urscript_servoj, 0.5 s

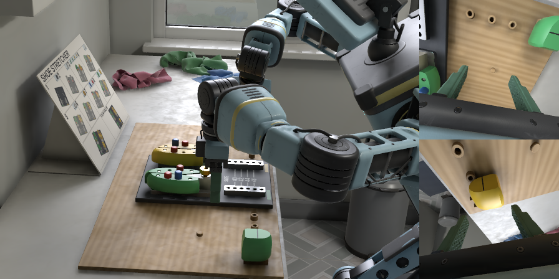R joints 144 46 -111 123 90 -105 -14, 435 -291 98, 3 -49 -87, 100 -3 5, 75. L joints 131 48 -89 106 -83 95 -122, 507 233 117, 0 0 -100, 0 100 0, 72. Torso joints 324. Base. Camera 485 1466 757, 3 -92 -39, -100 -5 3
servoj([2.5198, 0.7964, -1.9401, 2.1508, 1.5731, -1.8344, -0.2461]) # right
rq_move(80) # right
servoj([2.2872, 0.8303, -1.5584, 1.8417, -1.4409, 1.6629, -2.1224]) # left
rq_move(87) # left
set_torso([0.324])
set_base([0.000, 0.000, 0.0000])

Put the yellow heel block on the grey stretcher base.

servoj([2.4949, 0.7998, -1.9513, 2.1598, 1.5323, -1.8218, -0.2571]) # right
